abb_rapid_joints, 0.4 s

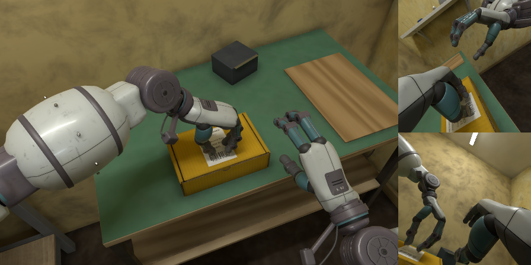R joints 52 49 -82 135 115 76 -82, 559 -58 184, 91 17 -38, 39 0 92, 74, tips 21 11 153, 30 105 155, 6 105 155. L joints 91 48 -84 106 95 -53 -32, 640 68 109, 1 0 -100, -12 99 -1, 21, tips 21 -37 153, 30 -78 155, 6 -79 155. Torso joints 509. Base. Camera 197 147 710, 64 -5 -77, -20 -97 -10
T_ROB_R: MoveAbsJ [52.5,49.4,-81.7,135.2,114.8,75.6,-82.2], vmax, fine, tool0;
T_ROB_R: g_MoveTo 73.7;
T_ROB_R: Set_thumb [20.8,10.9,153.4];
T_ROB_R: Set_index [30.0,105.0,154.8];
T_ROB_R: Set_middle [6.0,104.9,154.8];
T_ROB_L: MoveAbsJ [91.4,47.6,-84.0,105.8,95.1,-53.1,-31.7], vmax, fine, tool0;
T_ROB_L: g_MoveTo 20.9;
T_ROB_L: Set_thumb [21.0,-37.3,153.2];
T_ROB_L: Set_index [30.0,-78.1,154.9];
T_ROB_L: Set_middle [6.1,-79.0,154.8];
Set_torso [508.8];
Set_base [0.0,0.0,0.0];

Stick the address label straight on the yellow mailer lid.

T_ROB_R: MoveAbsJ [52.3,49.3,-81.8,134.9,114.7,75.6,-82.0], vmax, fine, tool0;
T_ROB_R: g_MoveTo 74.0;
T_ROB_R: Set_thumb [20.9,10.6,153.4];
T_ROB_R: Set_index [29.9,105.0,154.8];
T_ROB_R: Set_middle [6.0,105.2,154.9];
T_ROB_L: MoveAbsJ [93.8,55.5,-81.0,110.4,100.9,-57.6,-34.6], vmax, fine, tool0;
T_ROB_L: g_MoveTo 28.5;
T_ROB_L: Set_thumb [21.5,-34.0,153.5];
T_ROB_L: Set_index [29.9,-82.1,154.8];
T_ROB_L: Set_middle [6.1,-81.4,153.8];
Set_torso [510.3];
Set_base [-0.1,0.1,0.0];
